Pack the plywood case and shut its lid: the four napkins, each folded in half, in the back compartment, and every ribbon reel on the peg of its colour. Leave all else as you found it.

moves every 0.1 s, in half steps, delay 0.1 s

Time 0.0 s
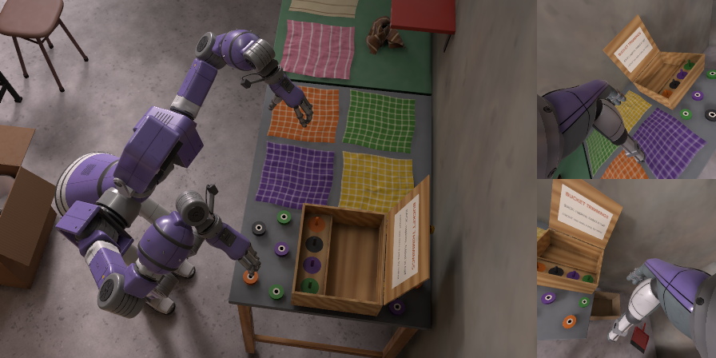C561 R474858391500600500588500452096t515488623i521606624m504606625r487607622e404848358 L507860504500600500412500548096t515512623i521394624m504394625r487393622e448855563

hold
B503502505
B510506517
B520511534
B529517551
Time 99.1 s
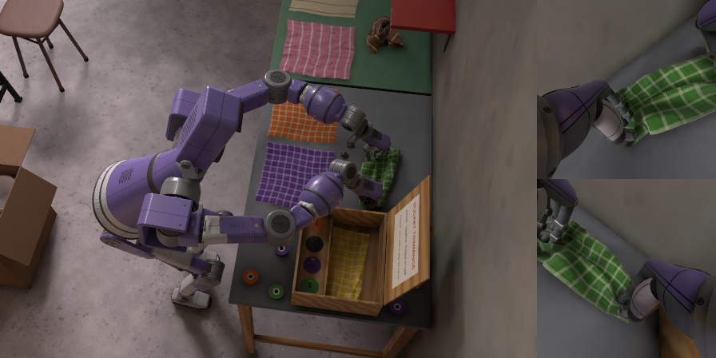C561 R579948479501600500599499488002t515527624i520542622m504547624r487547622e501897427 L588947522502600500401502512011t515478624i521454624m505450625r488453622e499901563

Lt500490498
Rt501510498 Lt500493499i499503498m500504499
Lt500492499m500504500
Rt501510498
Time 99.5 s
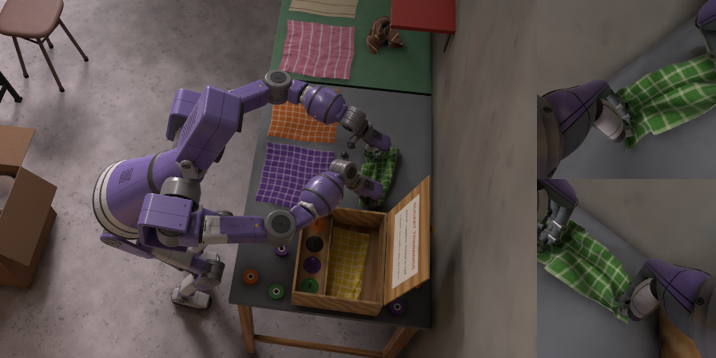C561 R579948479502600500599498488001t515528624i520542623m504545625r487547622e501897427 L589948522502600500401502512001t516470623i520455623m504453624r488453622e499901563

L501508502i500504499
hold
Rt501510498
Lt500492498
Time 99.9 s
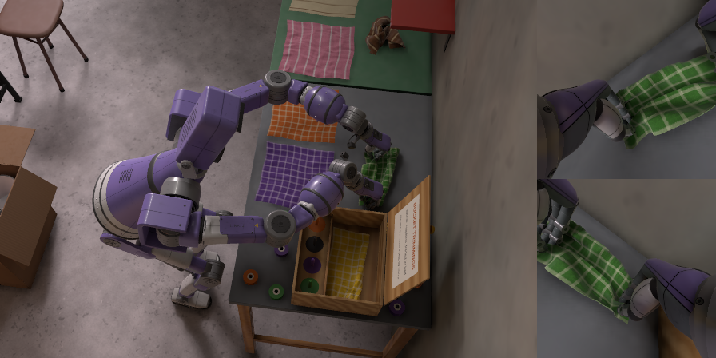C561 R579948479502600500599498488001t515528624i520542623m504545625r487547622e501897427 L589948522502600500401502512000t516470624i521455624m504454625r488453622e499901563

L498508501
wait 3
Lt500491498
hold
hold
R502502499 L499504502
R502498499 L499500502
R504490499 L499492502
R503482497 L499484502
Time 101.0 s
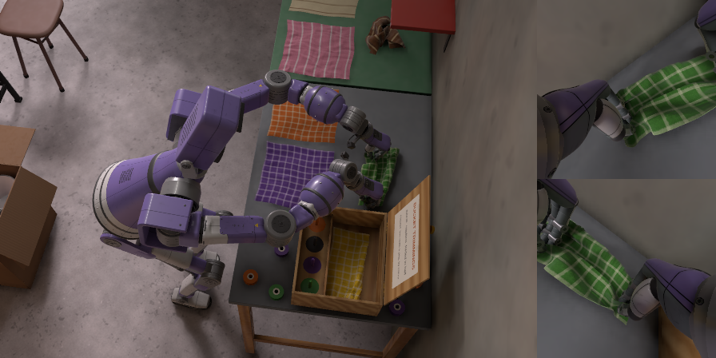C561 R579947479502600500599498488000t515529624i520543623m504545625r487547622e501897427 L589947522502600500401502512000t516469624i521455624m504453625r488453622e499901563

R503474497t501510498 L501474502
R502472499501500502500 L501470502501500502500
R504470499 L501468502
R504468499 L500468500
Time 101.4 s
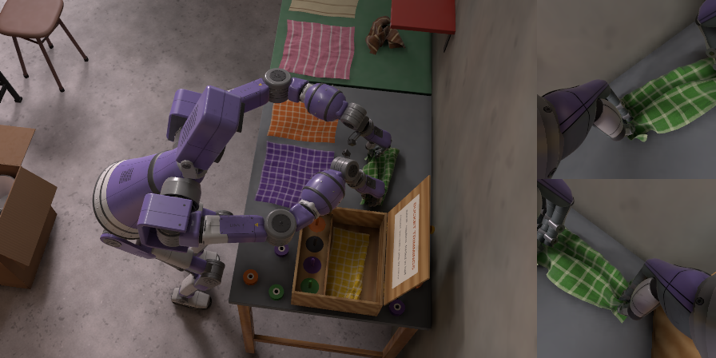C561 R580943479501600500599499488000t515530624i520543623m504545625r487547622e502895427 L588943522501600500401501512000t515468624i521454624m504455625r488453622e499899563

R504468499 L500470500
R504468499498500501500 L500468500501500502500
R504470499 L501470502
R504472499e502472506 L501470502
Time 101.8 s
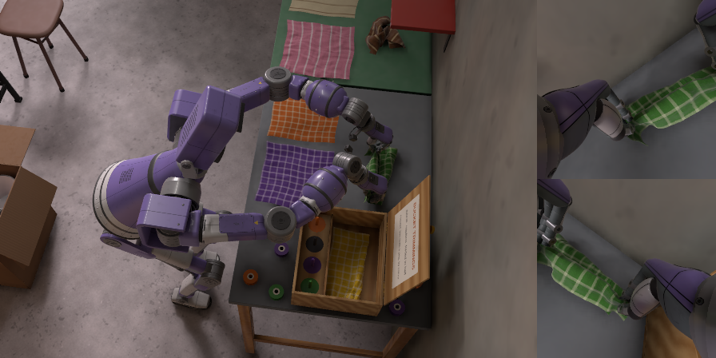C561 R580936479501600500599499488000t515530624i520543623m504545625r487547622e502891428 L588936522500600500401500512000t515468624i521454624m504455625r488453622e499896563

R504476499e501470504 L501476502
R502480499e501478504 L500480500
R500492500501500502500e498490501 L500492500499500502500
R500498500
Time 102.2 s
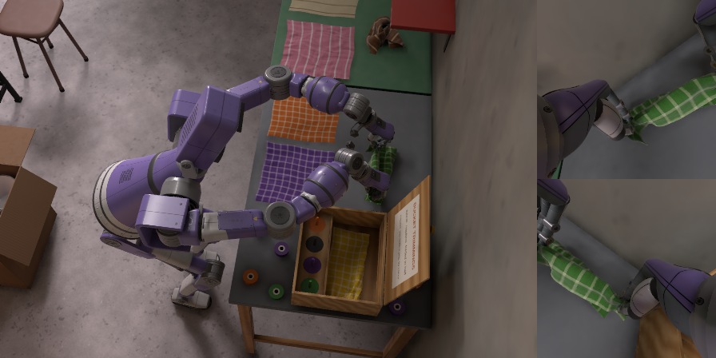C561 R581930479501600500599499488000t515530624i520543623m504545625r487547622e502886429 L588931523500600500401500512000t515468624i521454624m504455625r488453622e500894563

hold
hold
hold
hold
R498484499 L496484501
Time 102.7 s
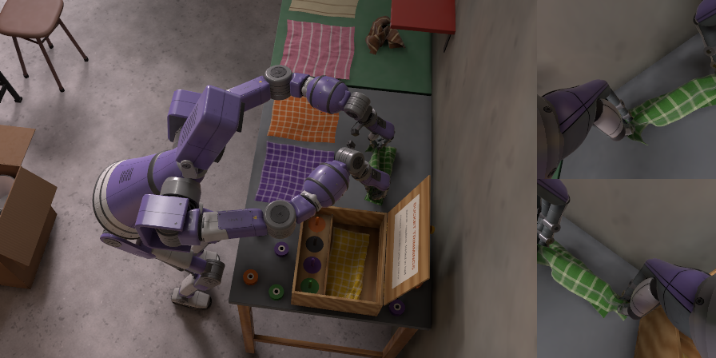C561 R581930479500600500599500488000t515530624i520543623m504545625r487547622e502886429 L588930523499600500401499512000t515468624i521454624m504455625r488453622e500894563

R496464499 L490464501
R491442498 L486440502501502498500
R485430500 L482428503e494466510
R485422498 L480422502
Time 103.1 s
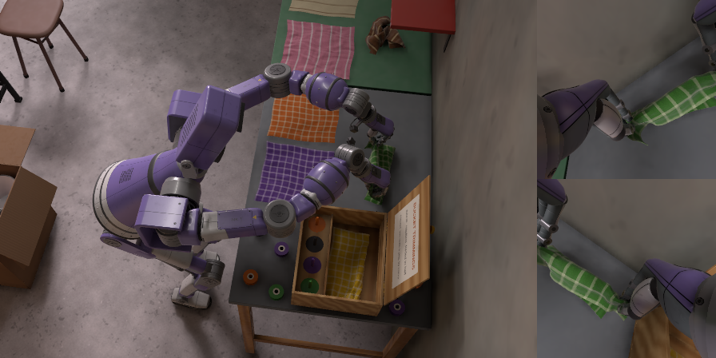C561 R580923478500600500599500488000t515530624i520543623m504545625r487547622e502882428 L587923523500600500401500512000t515468624i521454624m504455625r488453622e500891564

R485422498e493444496 L479420500
R482422497499500498500e491442490 L479420498499500498500e500480500
R478418496 L476418496e495466504
R473422493499500496500 L472422496501500496500
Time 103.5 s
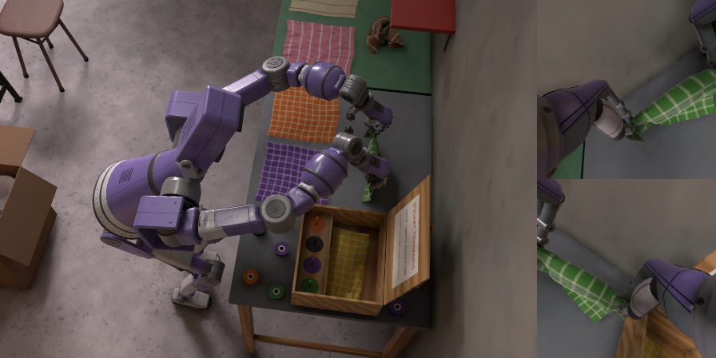C561 R577907478501600500599499488000t515530624i520543623m504545625r487547622e500872427 L582907523501600500401501513000t515468624i521454624m504455625r488453622e499885565

R471424494500500492500 L469422494500500494500
R468426490500500492500 L467426493498500492500
R466424491498500492500 L466426491498500492500
R466424491498500492500 L466426489500500492500
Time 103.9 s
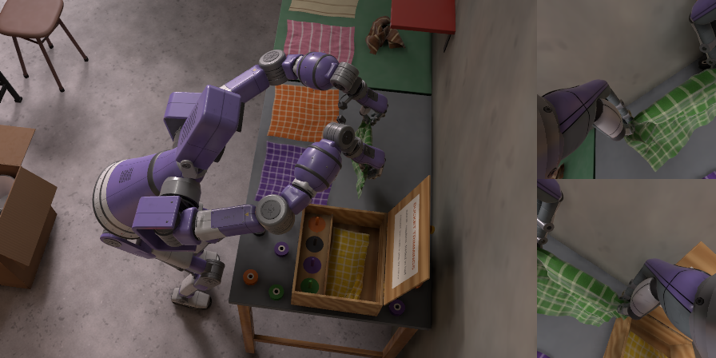C561 R571890476506600500599494488000t515530624i520543623m504545625r487547622e498863422 L576890522505600500401505512000t515468624i521454624m504455625r488453622e497878566

R466426491500500492500 L466426491500500492500
R466424489500500492500 L466424491498500492500e492466500
R464424489498500492500 L466424489498500492500e491462498
R464430483498500492500 L466428483500500492500
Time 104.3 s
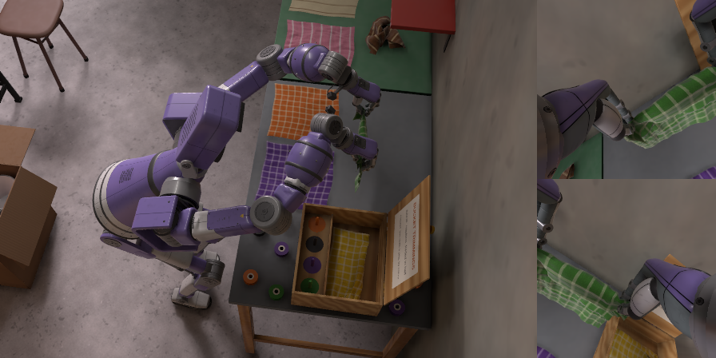C561 R564874474512599499599488488000t515530624i520543623m504545625r487547622e495856418 L569874520512599499401512512000t515468624i521454624m504455625r488453622e495872567

R467434472500500492500 L467432470500500492500
R472448452 L469448450
R478466436499500498500 L476466436499500498500
R483482424 L483482424
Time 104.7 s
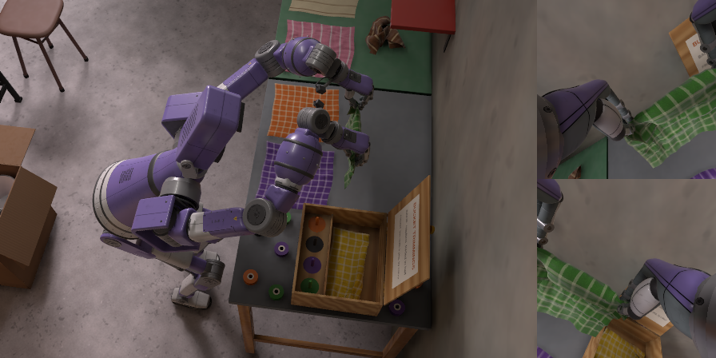C561 R557860468517598498598483488000t515530624i520543623m504545625r487547622e491850412 L562860513517599498402517512000t515468624i521454624m504455625r488453622e496865564

R487494418e482504430 L487496418
R489500418e480508431 L489502418
R489502418e479512433 L489500418
R489502418e478514438 L489500418
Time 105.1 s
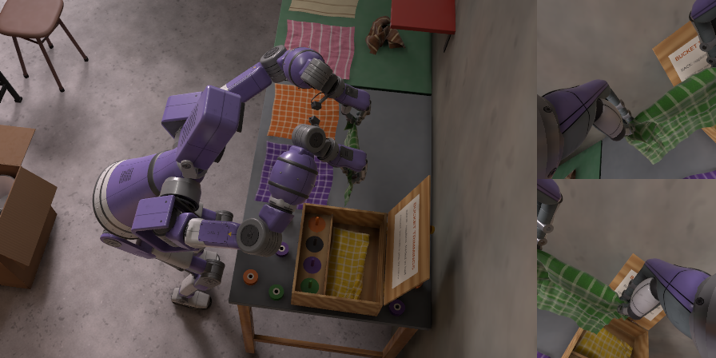C561 R554858451518598498598482488000t515530624i520543623m504545625r487547622e488851397 L559858497517598498402517512000t515468624i521454624m504455625r488453622e500861554

R489500418 L489500418
R489500418 L489502418e513478442
R490500420 L490500420
R489500418 L489500418
